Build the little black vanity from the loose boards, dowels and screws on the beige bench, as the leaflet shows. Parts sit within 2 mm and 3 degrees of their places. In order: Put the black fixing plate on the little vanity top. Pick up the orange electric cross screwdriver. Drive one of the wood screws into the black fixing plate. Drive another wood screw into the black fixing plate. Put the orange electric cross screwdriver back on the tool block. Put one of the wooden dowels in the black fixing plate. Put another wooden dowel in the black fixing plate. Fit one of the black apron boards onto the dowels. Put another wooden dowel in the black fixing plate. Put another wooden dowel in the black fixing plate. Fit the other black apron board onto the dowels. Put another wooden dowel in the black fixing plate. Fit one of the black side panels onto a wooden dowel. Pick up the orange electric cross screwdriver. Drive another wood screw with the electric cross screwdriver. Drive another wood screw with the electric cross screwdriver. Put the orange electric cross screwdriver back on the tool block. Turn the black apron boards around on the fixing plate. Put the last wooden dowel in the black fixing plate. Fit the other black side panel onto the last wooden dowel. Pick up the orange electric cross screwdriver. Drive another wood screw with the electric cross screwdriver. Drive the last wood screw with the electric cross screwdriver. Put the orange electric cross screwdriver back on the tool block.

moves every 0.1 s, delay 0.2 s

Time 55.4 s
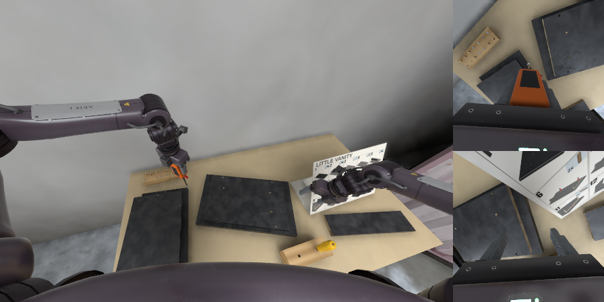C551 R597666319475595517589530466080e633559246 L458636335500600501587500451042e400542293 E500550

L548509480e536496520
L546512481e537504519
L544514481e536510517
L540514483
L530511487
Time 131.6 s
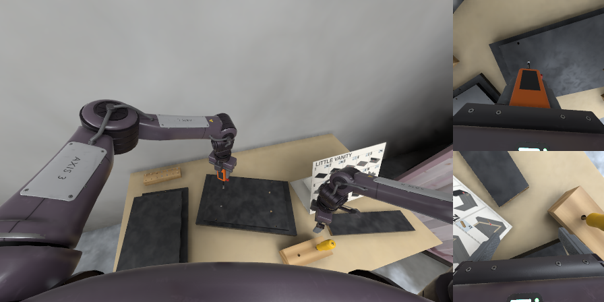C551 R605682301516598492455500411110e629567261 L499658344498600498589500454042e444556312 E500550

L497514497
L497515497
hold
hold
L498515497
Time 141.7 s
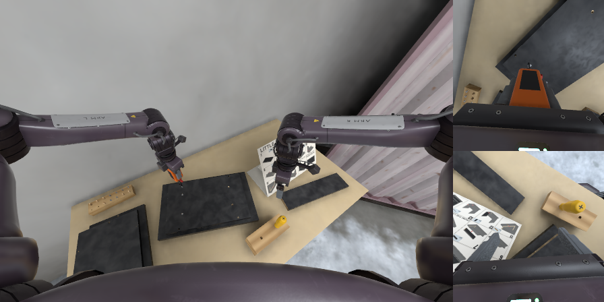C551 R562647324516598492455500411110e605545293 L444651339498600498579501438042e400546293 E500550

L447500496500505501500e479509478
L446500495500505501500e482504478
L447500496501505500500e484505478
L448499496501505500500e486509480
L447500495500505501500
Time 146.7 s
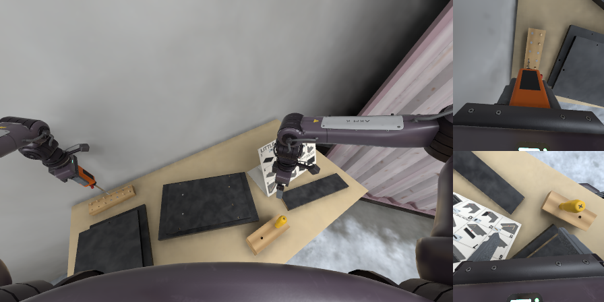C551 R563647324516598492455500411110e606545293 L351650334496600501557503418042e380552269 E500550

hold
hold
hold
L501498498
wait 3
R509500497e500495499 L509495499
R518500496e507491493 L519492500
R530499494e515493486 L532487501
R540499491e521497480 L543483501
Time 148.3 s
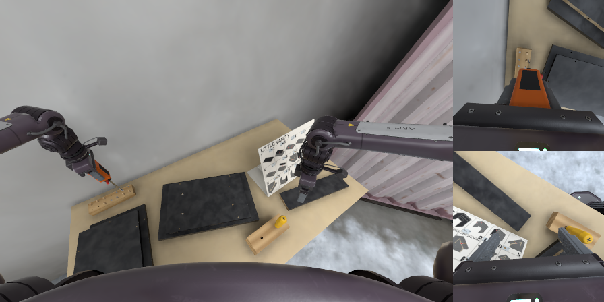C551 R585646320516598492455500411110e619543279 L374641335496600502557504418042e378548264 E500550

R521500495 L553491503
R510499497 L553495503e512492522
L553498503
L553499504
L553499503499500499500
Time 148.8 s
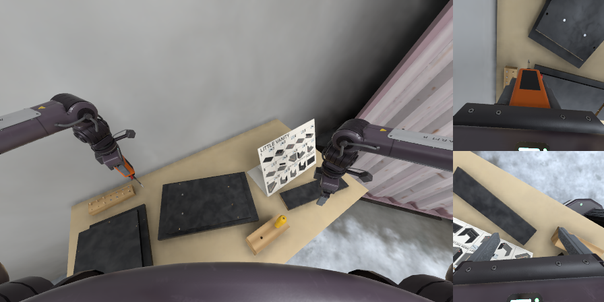C551 R600647317516598492455500411110e626545269 L403636338496600500557502418042e381546271 E500550

L554498503e524489530
L554498503e528487531
L553497503
L553498503
L553498503e536493529
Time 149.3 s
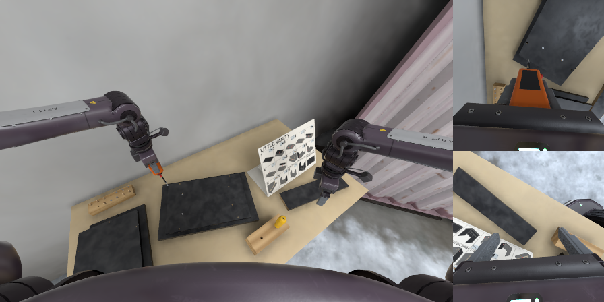C551 R600647317516598492455500411110e626545268 L432636340496600499557501418042e392541285 E500550

L553498504e540491528
L552500504500500500500e540499526
L552503503e539504523
L552505503500500499500e542506521
L551508503
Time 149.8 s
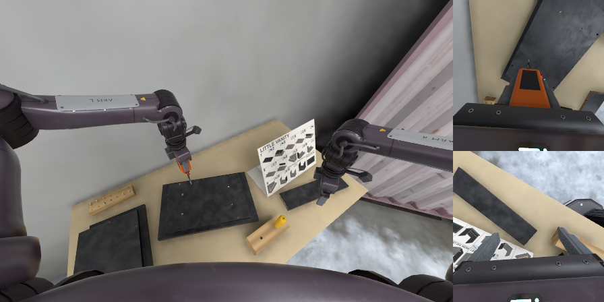C551 R600647317516598492455500411110e626545269 L462637342496600499557501418042e411539300 E500550

L550510503
L550511503
L548511503
L543509502
R499499498 L532506501500500499500
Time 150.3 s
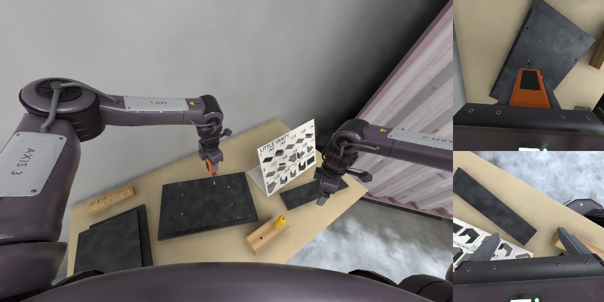C551 R600647317516598492455500411110e625545268 L491642344497600498557500418042e434544309 E500550

L520504500
L508501500
L501499499
hold
hold
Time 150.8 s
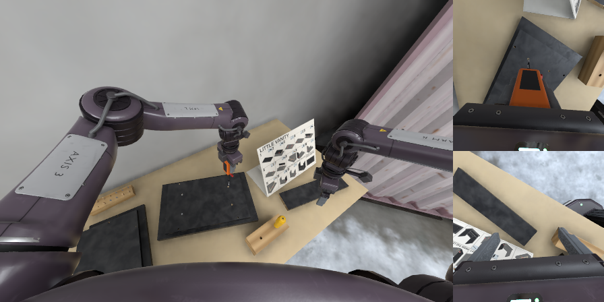C551 R599647317516598492455500411110e625545268 L506646345497600498557500418042e449549310 E500550

hold
hold
R500499499 L497498499
R500498499 L496499499
R500498498
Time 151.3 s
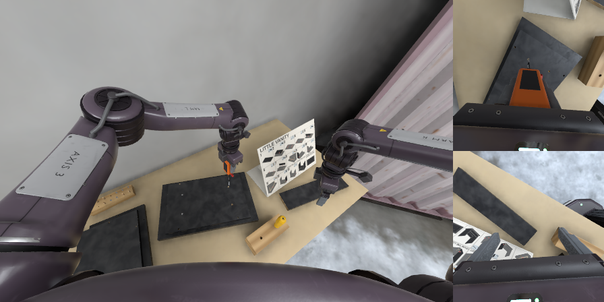C551 R599647317516598492455500411110e625545268 L507646345498600498557500418042e449549310 E500550

hold
L499498498
R499499499
hold
L498500498
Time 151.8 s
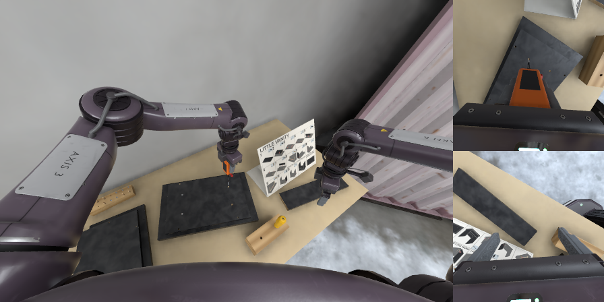C551 R600647317516598492455500411110e625545268 L506647346498600498557500418042e449549310 E500550

L498503498
L499505498
L499505498
L499504498
L499502498
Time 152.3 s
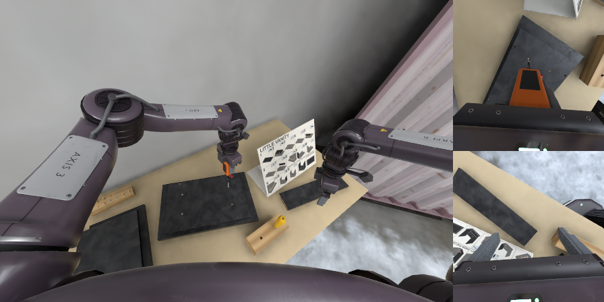C551 R600647317516598492455500411110e625545268 L506648345498600498557500418042e449550310 E500550

hold
hold
hold
L499499498
L499500499
L499502499
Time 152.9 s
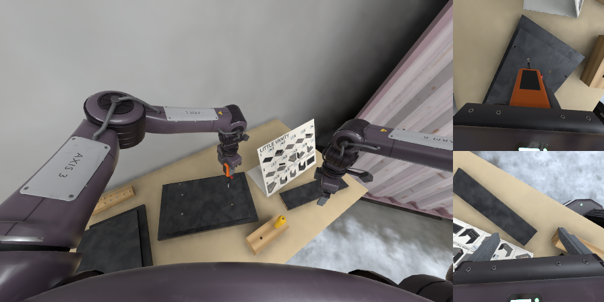C551 R600647317516598492455500411110e625545268 L506650345498600498557500418042e449551310 E500550

L499504499
L499504498
L499503498
L498503499
L498504499
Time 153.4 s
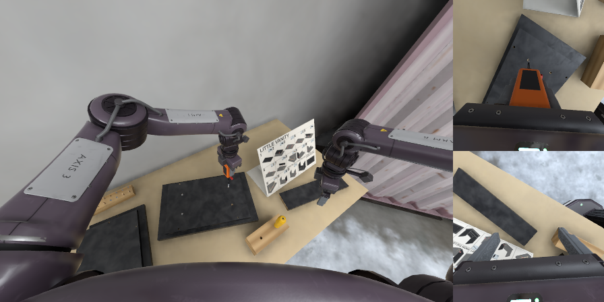C551 R600647317516598492455500411110e625545268 L506653345498600498557500418042e450552310 E500550

L499504499
L499504499
L499502498
hold
hold
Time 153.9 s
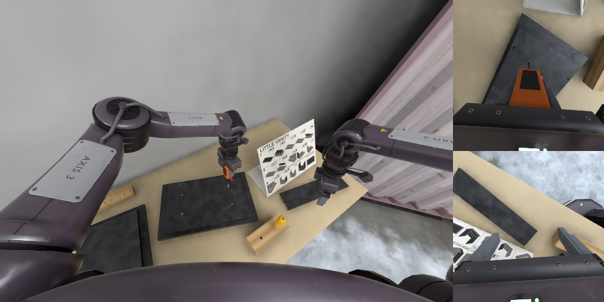C551 R600647317516598492455500411110e625545268 L506656345498600498557500418042e450554310 E500550

hold
L499499499
L499502498
L499504497
L499505497
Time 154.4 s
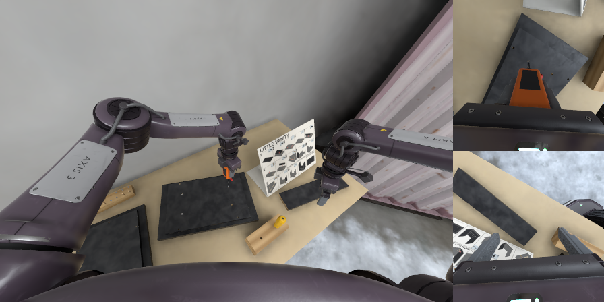C551 R600647317516598492455500411110e625545268 L506656345498600498557500418042e450554310 E500550

L498508497
L498511497
L498513497
L498514497
hold
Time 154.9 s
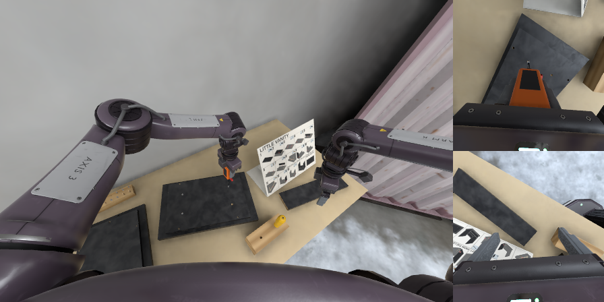C551 R600647318516598492455500411110e625545270 L506657346498600499557501418042e451555311 E500550

L498515496
L498515496499501500500
hold
hold
hold
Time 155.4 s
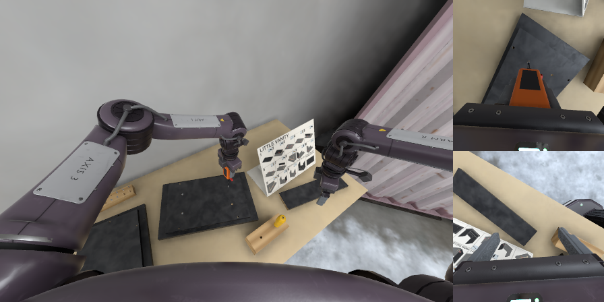C551 R600647318516598492455500411110e625545270 L506657346497600499557501418042e452555312 E500550

L498514496
L498514496
L498514496
hold
L498514496
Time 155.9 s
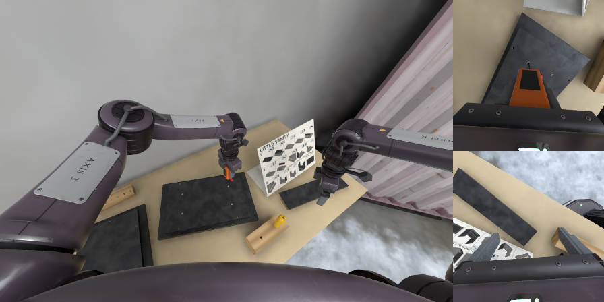C551 R600647318516598492455500411110e625545270 L506657346497600499557501418042e452556311 E500550

L498514496
L498514496
L498514496
L498514496
L498514496
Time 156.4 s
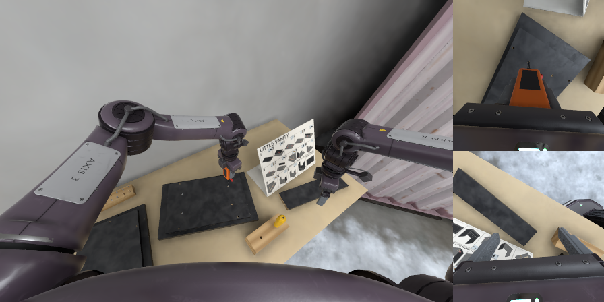C551 R600647318516598492455500411110e625545270 L506658346497600499558501418042e452556311 E500550

L498515496
hold
hold
hold
L498515496
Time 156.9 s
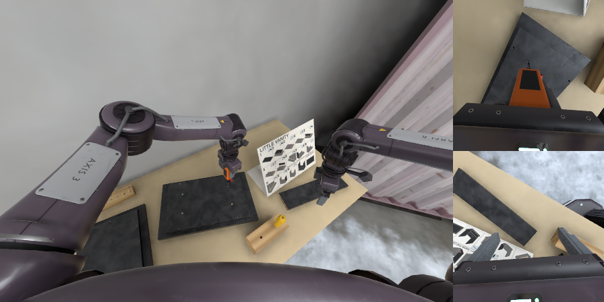C551 R600647318516598492455500411110e625545270 L506658346497600499558501418042e452556312 E500550

hold
hold
hold
L498514497
L498515497
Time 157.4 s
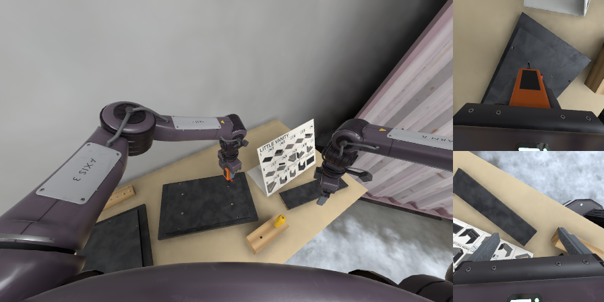C551 R600647318516598492455500411110e625545270 L506659346497600499558501418042e452557311 E500550

hold
hold
L498514496
L498515496
hold
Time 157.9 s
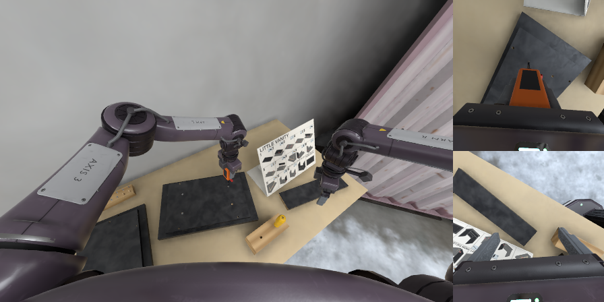C551 R600647318516598492455500411110e625545270 L506659346497600499558501418042e452557311 E500550

hold
L498515496
hold
L498515496
hold
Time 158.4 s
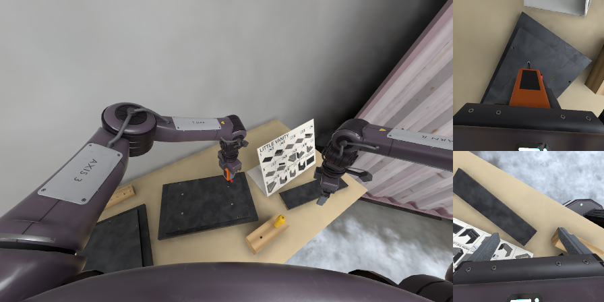C551 R600647318516598492455500411110e625545270 L506660346497600499558501419042e452557311 E500550

hold
L498515497
hold
L498515496
hold
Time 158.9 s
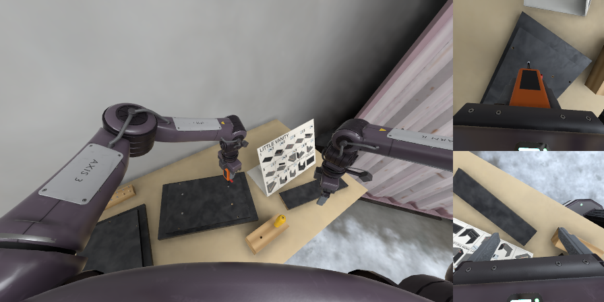C551 R600647318516598492455500411110e625545270 L506660347497600499558501419042e453558311 E500550

L498515496
hold
L498515496
L498515496
hold
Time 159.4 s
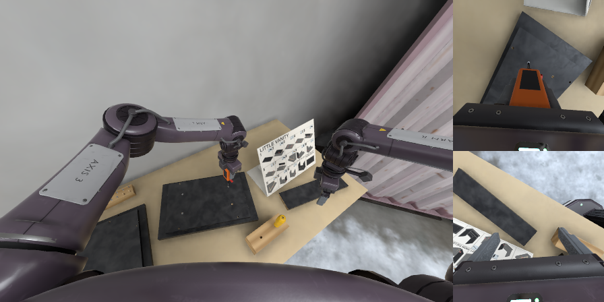C551 R600647318516598492455500411110e625545270 L506661346497600499558501419042e453558311 E500550

hold
hold
hold
L498515496
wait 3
L498516496
hold
hold
L498511496
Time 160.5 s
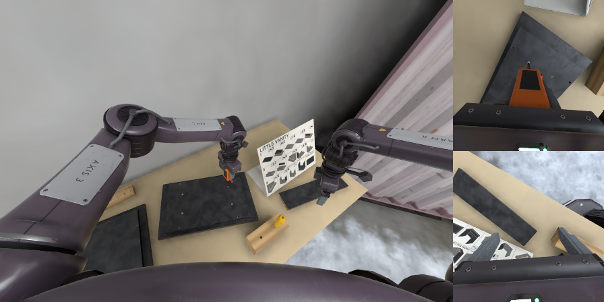C551 R600647318516598492455500411110e625545270 L506661347497600499559501419042e453558312 E500550

L498505496
L498496496
L498486496
L495475496
L491472496
L479479497
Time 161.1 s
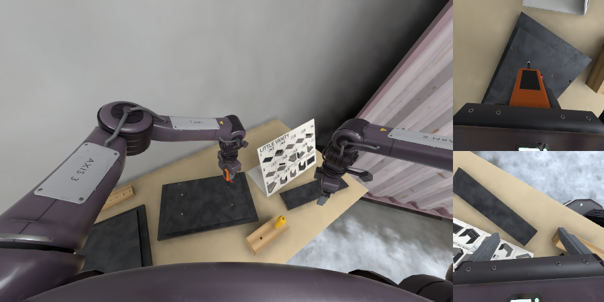C551 R600647317516598492455500411110e625545268 L506658344497600499557500418042e450556309 E500550

L467487497
L456494498
L449499498
L447501496
L447501495
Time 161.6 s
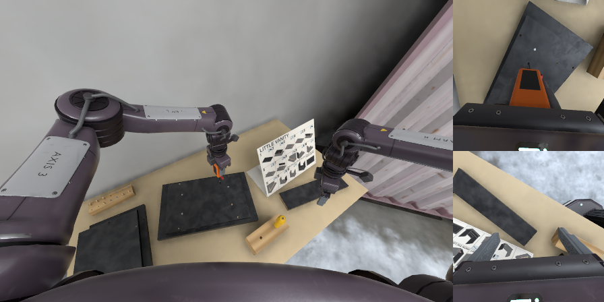C551 R600647317516598492455500411110e625545268 L492649344497600499557500418042e436549310 E500550

L448500495
L448500496
L447500496e470494484
L447501496
L447500497
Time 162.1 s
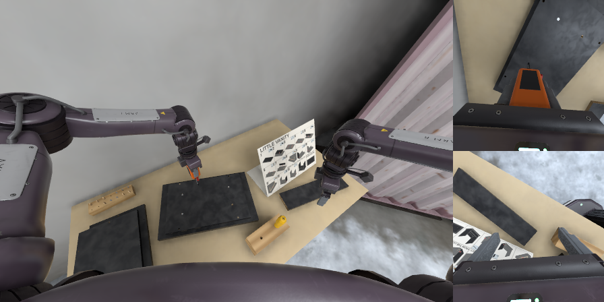C551 R600647317516598492455500411110e626545268 L464650343498600498557500418042e413547302 E500550

L447500496
L448500496
L448500496
L448500496e478507479
L448500496
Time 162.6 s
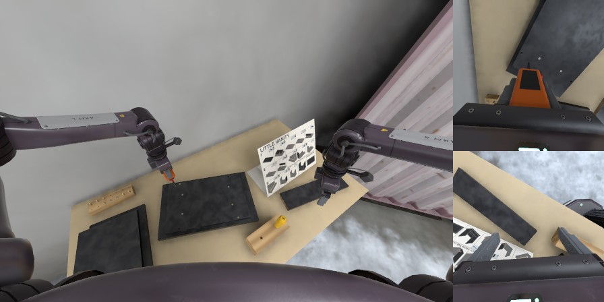C551 R600646317516598492455500411110e626545268 L435651341498600498557500418042e397545290 E500550

L447501496
L448500497
L448500496e490506486
L448500496e492507488
L449499496
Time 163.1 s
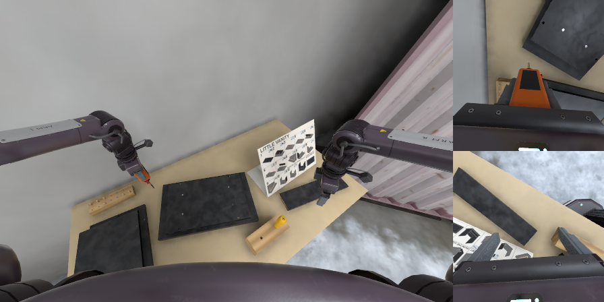C551 R600647317516598492455500411110e626545268 L406653340498600498557500418042e386548279 E500550

L449498497500500500500
L449499496
L449501496e501509503
L452500496
L456500496
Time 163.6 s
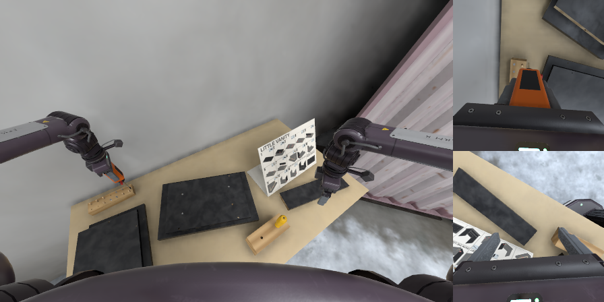C551 R600646317516598492455500411110e626545268 L377652339498600498557499418042e382550273 E500550

L468499497
L480498498500500501500
L491497499
hold
hold
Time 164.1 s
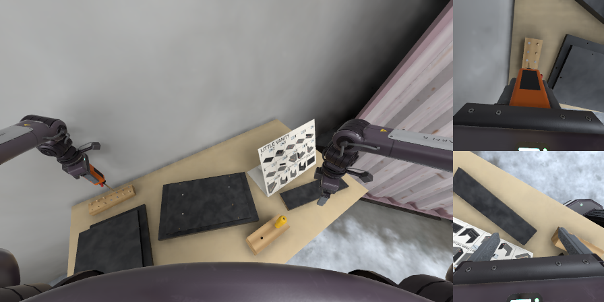C551 R600647317516598492455500411110e627545268 L356654338498600498557499418042e384554276 E500550

hold
hold
hold
L502498498
L503498498
hold
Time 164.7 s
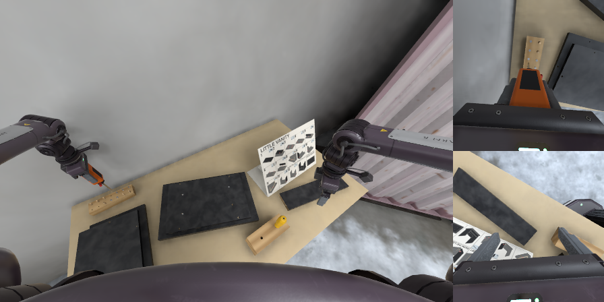C551 R600647317516598492455500411110e626545268 L355654338498600498557499418042e384554276 E500550

L502497499
hold
hold
L502501499
L502504499500499500500
L502508499501498500500
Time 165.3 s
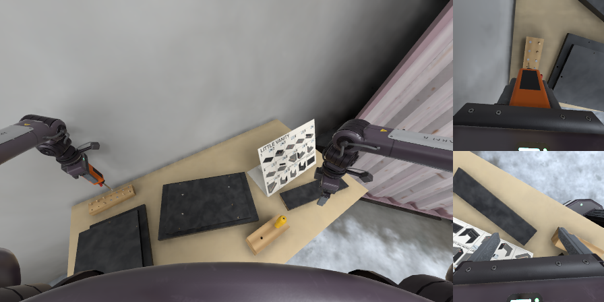C551 R600647317516598492455500411110e626545268 L356654338498600498557499418042e384554276 E500550

L503510500
L502509500
L502506500
L501504499
L501503499
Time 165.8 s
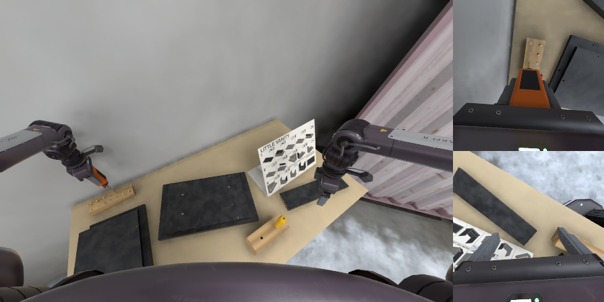C551 R600647317516598492455500411110e626545268 L356659339498600498558500419042e385557277 E500550

L501502498
L501502498500499500500
L501499499
L501496499
L500492499
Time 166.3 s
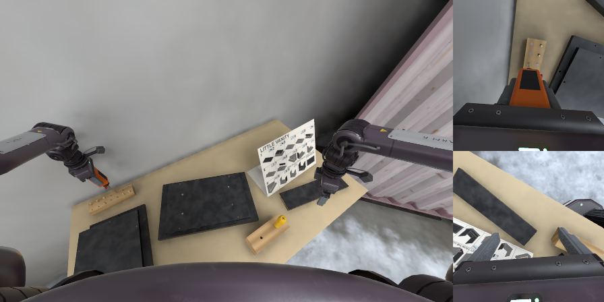C551 R600647317516598492455500411110e626545269 L356661339498600498559500419042e386558279 E500550

L500487498
L501482498
L502481498
L502481498
L501482499
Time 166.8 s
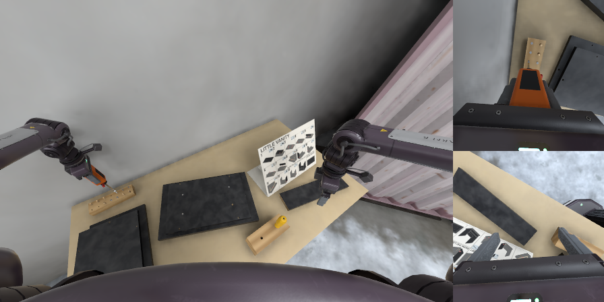C551 R600647317516598492455500411110e626545268 L356656339498600498559500419042e385556277 E500550

L501486499
L501490499
hold
hold
hold
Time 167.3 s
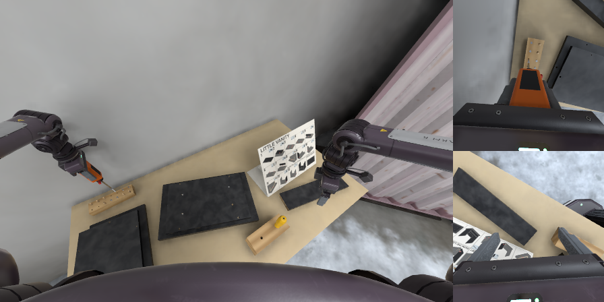C551 R600647317516598492455500411110e626545268 L356649339498600498559500419042e384553275 E500550

L509495497
L519492496
L531487495
L542484494
L548482494
